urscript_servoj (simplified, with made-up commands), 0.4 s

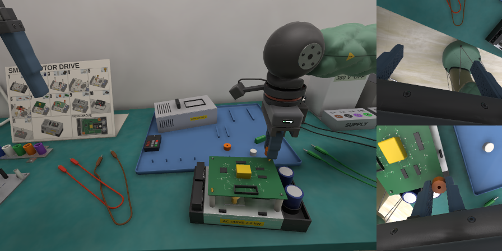R joints 102 31 -83 121 -75 95 -159, 573 11 972, 0 0 -100, 94 -33 0, 22. L joints 2 123 22 115 130 -95 33, 532 446 1182, 0 0 -100, 0 -100 0, 110. Torso joints 474. Camera 278 228 1251, 84 -10 -53, -16 -98 -7
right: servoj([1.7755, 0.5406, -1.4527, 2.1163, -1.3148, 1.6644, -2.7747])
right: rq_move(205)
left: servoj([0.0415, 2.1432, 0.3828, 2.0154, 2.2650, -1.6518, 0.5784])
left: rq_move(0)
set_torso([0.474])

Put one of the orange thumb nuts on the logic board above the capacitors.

right: servoj([1.7685, 0.5428, -1.4568, 2.1233, -1.3231, 1.6595, -2.7694])
right: rq_move(254)
left: servoj([0.0412, 2.1442, 0.3835, 2.0157, 2.2656, -1.6515, 0.5789])
